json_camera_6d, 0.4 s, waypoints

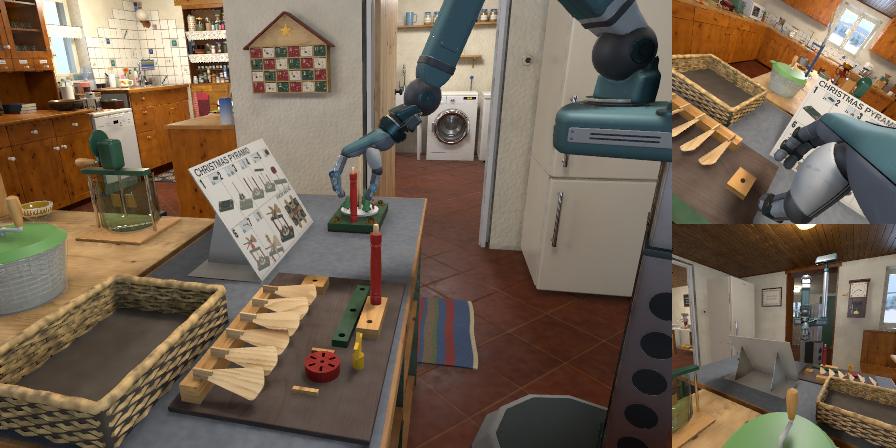R 40 -66 954, -11 99 10, -98 -12 17, 41, tips 15 19 124, 24 75 125, 7 75 125. Base. Camera 479, -3 -94 -34
{"arm": {"position": [0.040, -0.066, 0.954], "rotation": [-0.179, 0.076, -0.981, -0.978, -0.122, 0.169], "gripper": 0.041, "thumb": [0.015, 0.019, 0.124], "index": [0.024, 0.075, 0.125], "middle": [0.007, 0.075, 0.125]}, "base": [0.000, 0.000, 0.000]}

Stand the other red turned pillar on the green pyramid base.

{"arm": {"position": [0.079, 0.021, 0.869], "rotation": [-0.222, -0.131, -0.966, -0.971, -0.065, 0.232], "gripper": 0.041, "thumb": [0.015, 0.019, 0.124], "index": [0.023, 0.075, 0.125], "middle": [0.007, 0.076, 0.125]}, "base": [0.000, 0.000, 0.000]}
